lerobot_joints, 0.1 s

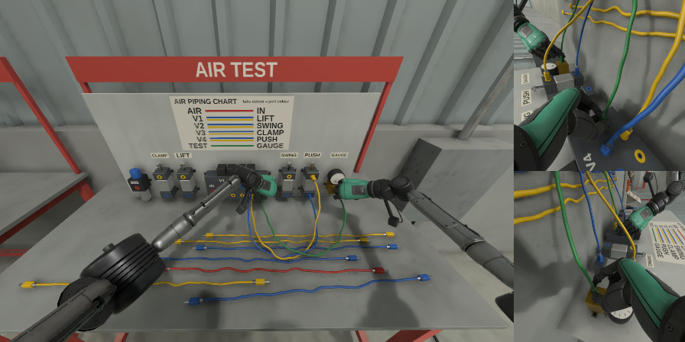R joints 47 46 -37 60 107 -51 -128, 655 -339 933, 77 0 -64, 0 100 -1, 0, tips 14 36 124, 27 56 126, 6 44 66, -10 40 59, -21 40 53. L joints 57 6 -50 60 42 -52 -74, 666 -24 933, 71 18 -68, 2 96 27, 0, tips 21 -37 124, 16 -59 125, 6 -45 62, -10 -43 56, -22 -42 51. Torso joints 318. Base. Head 0 30. Camera 111 0 1395, 84 0 -54, 0 -100 0
{"right_j1.pos": 46.7, "right_j2.pos": 45.9, "right_j3.pos": -36.8, "right_j4.pos": 60.1, "right_j5.pos": 106.7, "right_j6.pos": -50.7, "right_j7.pos": -128.1, "right_grip.pos": 0, "right_thumb_x.pos": 13.9, "right_thumb_y.pos": 36.4, "right_thumb_z.pos": 123.6, "right_index_x.pos": 26.9, "right_index_y.pos": 56.2, "right_index_z.pos": 125.6, "right_middle_x.pos": 6.3, "right_middle_y.pos": 43.9, "right_middle_z.pos": 66.2, "right_ring_x.pos": -9.6, "right_ring_y.pos": 40.2, "right_ring_z.pos": 58.8, "right_little_x.pos": -21.1, "right_little_y.pos": 39.9, "right_little_z.pos": 53.1, "left_j1.pos": 57.2, "left_j2.pos": 5.6, "left_j3.pos": -50.0, "left_j4.pos": 60.3, "left_j5.pos": 41.8, "left_j6.pos": -52.4, "left_j7.pos": -74.2, "left_grip.pos": 0, "left_thumb_x.pos": 20.6, "left_thumb_y.pos": -36.7, "left_thumb_z.pos": 123.6, "left_index_x.pos": 16.2, "left_index_y.pos": -58.7, "left_index_z.pos": 125.3, "left_middle_x.pos": 6.2, "left_middle_y.pos": -44.8, "left_middle_z.pos": 62.4, "left_ring_x.pos": -9.8, "left_ring_y.pos": -42.9, "left_ring_z.pos": 55.7, "left_little_x.pos": -21.8, "left_little_y.pos": -42.1, "left_little_z.pos": 50.8, "t1.pos": 318.2, "forward.pos": 0.0, "left.pos": 0.0, "turn_left.pos": 0.0, "pan.pos": -0.1, "tilt.pos": 29.8}

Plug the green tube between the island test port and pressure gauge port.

{"right_j1.pos": 47.6, "right_j2.pos": 45.0, "right_j3.pos": -37.0, "right_j4.pos": 58.4, "right_j5.pos": 106.5, "right_j6.pos": -51.2, "right_j7.pos": -128.8, "right_grip.pos": 0, "right_thumb_x.pos": 20.9, "right_thumb_y.pos": 55.4, "right_thumb_z.pos": 116.6, "right_index_x.pos": 19.5, "right_index_y.pos": 35.6, "right_index_z.pos": 115.7, "right_middle_x.pos": 6.3, "right_middle_y.pos": 43.9, "right_middle_z.pos": 64.0, "right_ring_x.pos": -9.6, "right_ring_y.pos": 41.2, "right_ring_z.pos": 56.6, "right_little_x.pos": -21.0, "right_little_y.pos": 40.7, "right_little_z.pos": 51.8, "left_j1.pos": 58.2, "left_j2.pos": 4.7, "left_j3.pos": -49.6, "left_j4.pos": 57.0, "left_j5.pos": 42.3, "left_j6.pos": -50.7, "left_j7.pos": -75.9, "left_grip.pos": 0, "left_thumb_x.pos": 18.7, "left_thumb_y.pos": -65.3, "left_thumb_z.pos": 110.6, "left_index_x.pos": 21.8, "left_index_y.pos": -29.0, "left_index_z.pos": 110.2, "left_middle_x.pos": 6.0, "left_middle_y.pos": -44.4, "left_middle_z.pos": 63.0, "left_ring_x.pos": -9.9, "left_ring_y.pos": -43.0, "left_ring_z.pos": 55.3, "left_little_x.pos": -21.1, "left_little_y.pos": -41.2, "left_little_z.pos": 51.6, "t1.pos": 318.1, "forward.pos": -0.1, "left.pos": 0.0, "turn_left.pos": 0.0, "pan.pos": 0.1, "tilt.pos": 29.7}
